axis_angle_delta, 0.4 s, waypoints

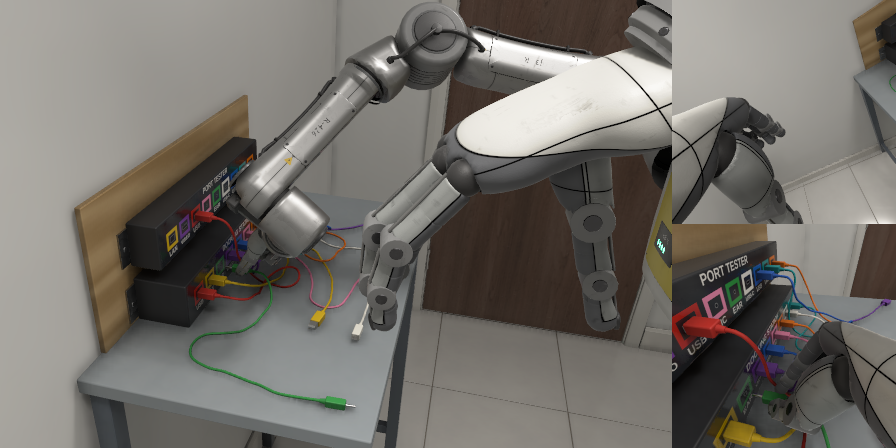R 746 -161 52, 56 -12 -82, -19 -98 1, 1, tips 16 38 134, 18 60 135, 7 48 67, -11 47 60. L 463 403 396, 0 0 -100, -100 0 0, 104, tips 9 10 133, 25 -112 135, 6 -113 135, -11 -113 131. Base. Camera 535 696 585, 6 -89 -46, -100 -8 4

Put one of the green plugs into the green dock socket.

right position: 1.0 0.0 -0.1; rotation: -0.95 0.13 0.28 1.7; gripper: 0.0; thumb: 0.1 1.2 -0.4; index: 0.3 -1.3 -0.5; middle: 0.0 0.0 0.0; ring: 0.0 0.0 0.0
left position: 0.0 0.0 0.0
base: 0.0 0.0 0.0
